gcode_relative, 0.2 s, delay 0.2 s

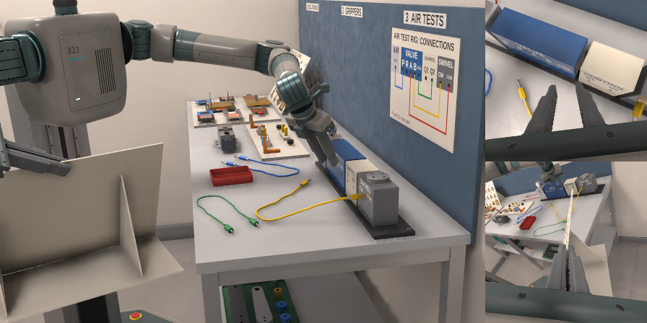R 524 -425 1162, 14 86 -49, 76 -41 -50, 3. L 698 309 979, 14 48 -87, 96 -28 1, 34. Base. Camera 1332 -977 1450, -56 77 -31, 82 57 -6

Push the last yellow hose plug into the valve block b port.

T1 G91 G1 X-0.1 Y0.3 Z0.1 A0.0 B0.0 C0.0 S0.0
T2 G91 G1 X-12.6 Y10.0 Z-8.4 A0.1 B0.2 C2.5 S33.6
